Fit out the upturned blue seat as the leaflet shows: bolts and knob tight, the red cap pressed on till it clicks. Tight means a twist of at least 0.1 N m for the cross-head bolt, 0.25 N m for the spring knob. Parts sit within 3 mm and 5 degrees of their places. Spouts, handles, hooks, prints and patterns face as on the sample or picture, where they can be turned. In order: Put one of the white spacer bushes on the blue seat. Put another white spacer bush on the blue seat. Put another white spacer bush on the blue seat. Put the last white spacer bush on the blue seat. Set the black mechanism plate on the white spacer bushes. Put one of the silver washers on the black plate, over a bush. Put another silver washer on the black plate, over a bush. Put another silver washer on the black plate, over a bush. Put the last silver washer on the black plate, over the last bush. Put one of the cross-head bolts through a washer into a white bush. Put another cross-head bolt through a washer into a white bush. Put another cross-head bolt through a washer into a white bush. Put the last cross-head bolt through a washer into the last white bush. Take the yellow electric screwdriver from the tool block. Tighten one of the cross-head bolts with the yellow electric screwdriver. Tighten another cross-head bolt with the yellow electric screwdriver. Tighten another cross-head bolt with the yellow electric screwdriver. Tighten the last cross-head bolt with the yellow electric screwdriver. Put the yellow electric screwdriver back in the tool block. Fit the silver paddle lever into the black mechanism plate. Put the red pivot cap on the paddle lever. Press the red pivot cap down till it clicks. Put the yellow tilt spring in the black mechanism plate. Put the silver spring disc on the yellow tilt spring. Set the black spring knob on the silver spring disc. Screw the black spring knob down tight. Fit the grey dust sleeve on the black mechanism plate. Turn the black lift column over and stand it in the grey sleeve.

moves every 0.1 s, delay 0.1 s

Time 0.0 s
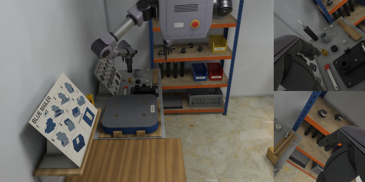C531 R550727760500600500505500600096t515488623i526605624m505606625r484606622l460602603e589634678 L472701674500600500495500400096t515512623i526395624m505394625r484394622l460398603e440626578

hold
B500499502
B500498506
B501496512
B501493519
B501491525
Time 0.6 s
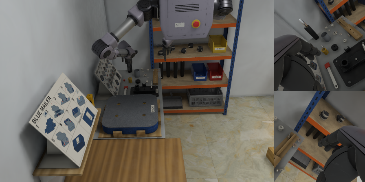C531 R548727760500600500503500600096t515488623i526605624m505606625r484606622l460602603e589634679 L472701672500600500497500400096t515512623i526395624m505394625r484394622l460398603e441626576

B501489531
B502486537
B502484542
B502483547
B503481552
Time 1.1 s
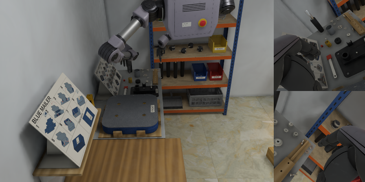C531 R534727757500600500489500599096t515488623i526605624m505606625r484606622l460602603e586634682 L471701660500600500511500401096t515512623i526395624m505394625r484394622l460398603e452626562

B503479558
B504477563
B504476568
B504475571
B504473573
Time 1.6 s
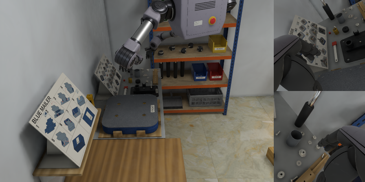C531 R514727750500600500469500595096t515488623i526605624m505606625r484606622l460602603e580634688 L472701642500600500531500405096t515512623i526395624m505394625r484394622l460398603e476626541

B505472576
B505471580
B505470582
B505470583
B506469586
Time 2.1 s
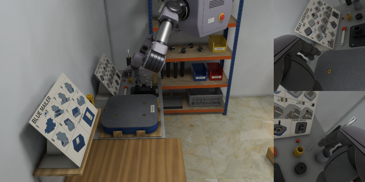C531 R487727731500600500441500581096t515488623i526605624m505606625r484606622l460602603e571634692 L481701615500600500559500419096t515512623i526395624m505394625r484394622l460398603e513626522

B506469586
B505469587
B505470585
B505470585
B506469585
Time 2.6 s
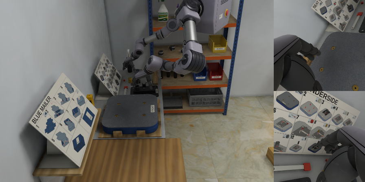C531 R467727704500600500418500558096t515488623i526605624m505606625r484606622l460602603e559634694 L499701593500600500582500443096t515512623i526395624m505394625r484394622l460398603e558626515

B505469583
B505470581
B505471580
B505473576
B504474573
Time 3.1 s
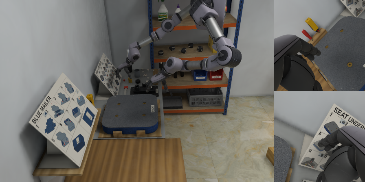C531 R457727675500600500405500530096t515488623i526605624m505606625r484606622l460602603e547634693 L521701578500600500595500470096t515512623i526395624m505394625r484394622l460398603e601626521

B504475570
B504477564
B504478562
B503480556
B502481552
